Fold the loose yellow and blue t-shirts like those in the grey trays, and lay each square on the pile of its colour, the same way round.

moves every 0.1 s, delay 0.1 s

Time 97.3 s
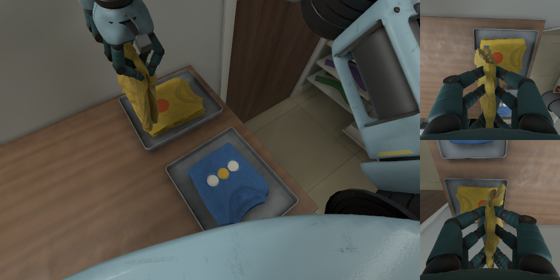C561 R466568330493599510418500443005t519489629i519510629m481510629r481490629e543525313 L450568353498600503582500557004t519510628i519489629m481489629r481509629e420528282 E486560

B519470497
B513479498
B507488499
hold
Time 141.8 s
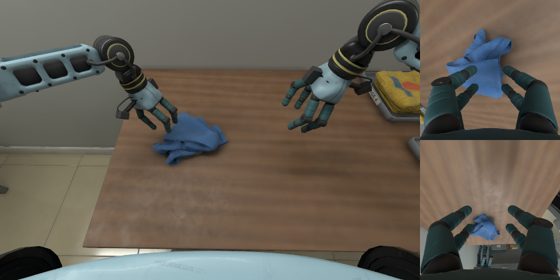C558 R556592326472596500498499400059t519462631i519538631m481537631r481463631e621550269 L467614336531594488414533539042t519529631i519471631m481471631r481529631e398549288 E500557

R504501500501497501500 L502504498498493500500i500499500m500499500
R503500500501497501500 L502503498499495500500i500500499
R501500499
hold
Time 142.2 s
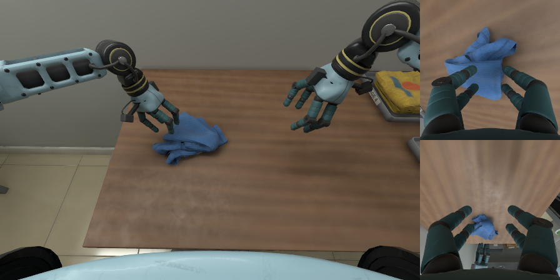C558 R557592326470596500501500400059t519462631i519538631m481537631r481463631e621551268 L468616335532594488412534533042t519529631i519471631m481471631r481529631e398550288 E500557

L499500499
hold
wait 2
L501507499500498501500
L502514499501497502500
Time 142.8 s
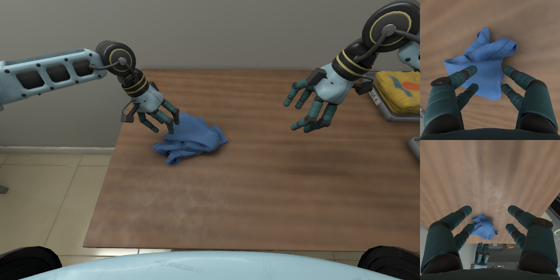C558 R557592326471596500501500400059t519462631i519538631m481537631r481463631e621551268 L468616335532594488412534532042t519529631i519471631m481471631r481529631e398550288 E500557

L503521499501496503500
L503523499501496504500
L504523499501497504500
L504521498501498503500
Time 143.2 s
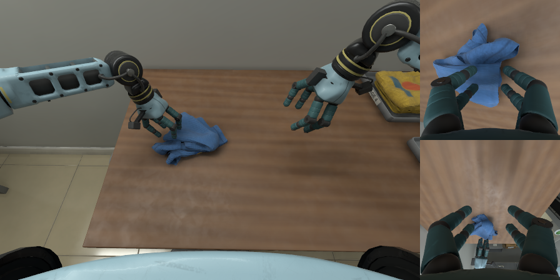C558 R557592326471596500501500400059t519462631i519538631m481537631r481463631e621551268 L469624335528595490409530529042t519529631i519471631m481471631r481529631e400552290 E500557

L503514498501499502500
hold
hold
hold
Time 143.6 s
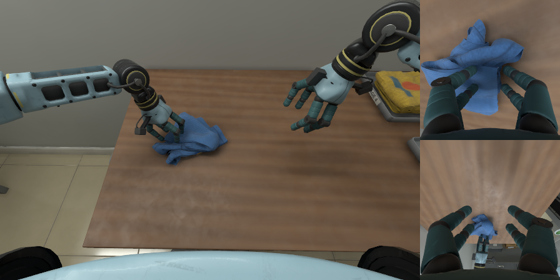C558 R557592326471596500501500400059t519462631i519538631m481537631r481463631e621551268 L470628335527596491408528528042t519529631i519471631m481471631r481529631e401553290 E500557

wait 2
Lm500501500
Lt500493499i500511498m500512498r500488498
Lt500497500i500503500m500503500r500497500
Lt500490498i500516497m500516496r500484496
Lt500498501i500501501m500500501r500500501
Lt500491498i500513497m500515496r500486496
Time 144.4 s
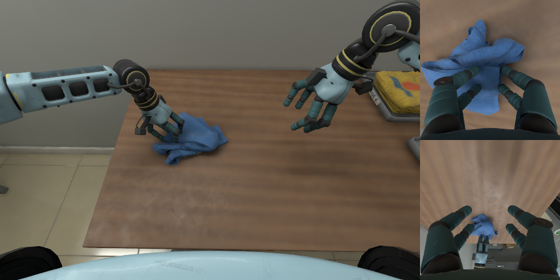C558 R557592326471596500501500400059t519462631i519538631m481537631r481463631e621551268 L470628335527596491408528528026t519522630i519480629m481480630r481519629e401553290 E500557

Lt500483494i500525489m500526489r500475489
Lt500475489i500535481m500535480r500465480
Lt500479491i500529483m500528483r500472483
Lt500486494i500520489m500524486r500476487
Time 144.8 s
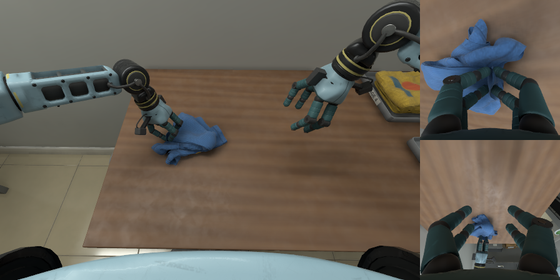C558 R557592326471596500501500400059t519462631i519538631m481537631r481463631e621551268 L470628335527596491408528528000t519511627i519494625m481492627r481508626e401553290 E500557

Lt500485493i500522488m500526485r500474485
Lt500482491i500525484m500529481r500471482
Lt500481490i500526483m500531480r500470480
Lt500480490i500526482m500531479
Lr500470479
Li500527482
Lt500480489m500532478r500469478
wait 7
L500495499501501500500
L501489499501502501500
